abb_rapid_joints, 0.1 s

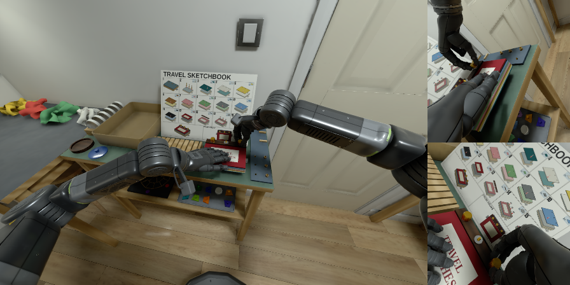R joints 101 34 -85 97 68 -66 45, 588 -66 881, -1 4 -100, 92 39 1, 11, tips 14 34 124, 24 60 125, 6 61 125, -10 40 61, -21 39 55. L joints 66 41 -57 126 54 -72 26, 453 55 832, 9 -8 -99, -67 73 -12, 30, tips 56 -104 75, 27 -143 96, 4 -154 102, -18 -145 98, -40 -123 85. Torso joints 173. Base. Head 4 33. Camera 171 6 1258, 73 6 -68, 7 -100 -1
T_ROB_R: MoveAbsJ [100.7,33.8,-84.8,96.6,67.5,-65.5,44.7], vmax, fine, tool0;
T_ROB_R: g_MoveTo 11.2;
T_ROB_R: Set_thumb [14.3,34.0,124.1];
T_ROB_R: Set_index [23.7,59.7,125.4];
T_ROB_R: Set_middle [6.1,60.6,125.0];
T_ROB_R: Set_ring [-9.8,40.0,61.3];
T_ROB_R: Set_little [-20.6,39.5,55.3];
T_ROB_L: MoveAbsJ [66.4,40.8,-56.8,125.7,54.3,-72.2,26.0], vmax, fine, tool0;
T_ROB_L: g_MoveTo 29.9;
T_ROB_L: Set_thumb [55.9,-103.5,74.9];
T_ROB_L: Set_index [27.1,-143.3,96.5];
T_ROB_L: Set_middle [4.3,-153.6,101.5];
T_ROB_L: Set_ring [-18.0,-145.0,97.6];
T_ROB_L: Set_little [-39.7,-122.7,85.0];
Set_torso [172.9];
Set_base [0.0,0.0,0.0];
Set_head [3.9,32.7];

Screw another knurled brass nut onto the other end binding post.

T_ROB_R: MoveAbsJ [103.4,27.2,-87.7,96.6,58.7,-82.5,78.2], vmax, fine, tool0;
T_ROB_R: g_MoveTo 0.0;
T_ROB_R: Set_thumb [16.2,45.8,120.4];
T_ROB_R: Set_index [22.2,53.0,123.4];
T_ROB_R: Set_middle [5.4,55.5,123.1];
T_ROB_R: Set_ring [-9.8,40.0,59.2];
T_ROB_R: Set_little [-20.9,39.2,54.1];
T_ROB_L: MoveAbsJ [67.3,39.8,-57.9,124.0,56.1,-74.9,25.7], vmax, fine, tool0;
T_ROB_L: g_MoveTo 14.7;
T_ROB_L: Set_thumb [56.0,-103.9,75.2];
T_ROB_L: Set_index [27.2,-143.2,96.5];
T_ROB_L: Set_middle [4.7,-132.0,120.1];
T_ROB_L: Set_ring [-17.9,-144.4,98.2];
T_ROB_L: Set_little [-40.0,-122.0,85.6];
Set_base [0.0,-0.1,0.0];
